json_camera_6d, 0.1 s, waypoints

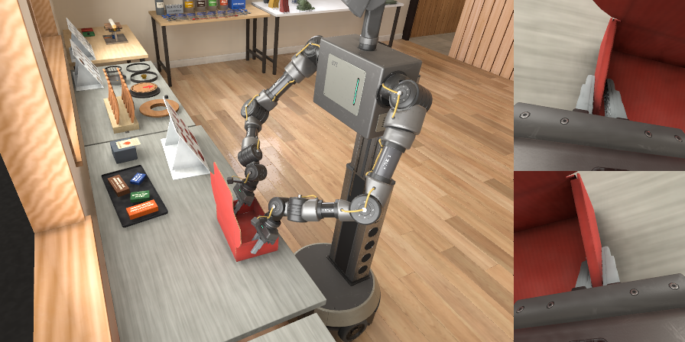R -102 175 1666, -47 81 35, -36 -54 76, 9. L -14 298 1465, -50 80 33, -36 -54 76, 16. Base. Camera 1125, 3 -82 -57
{"right": {"position": [-0.102, 0.175, 1.666], "rotation": [-0.804, -0.235, -0.546, -0.359, -0.541, 0.760], "gripper": 0.009}, "left": {"position": [-0.014, 0.298, 1.465], "rotation": [-0.789, -0.254, -0.560, -0.364, -0.541, 0.758], "gripper": 0.016}, "base": [0.000, 0.000, 0.000]}

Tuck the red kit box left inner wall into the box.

{"right": {"position": [-0.104, 0.184, 1.674], "rotation": [-0.795, -0.254, -0.552, -0.356, -0.541, 0.762], "gripper": 0.000}, "left": {"position": [-0.015, 0.317, 1.474], "rotation": [-0.793, -0.243, -0.559, -0.366, -0.543, 0.756], "gripper": 0.008}, "base": [0.000, 0.000, -0.001]}
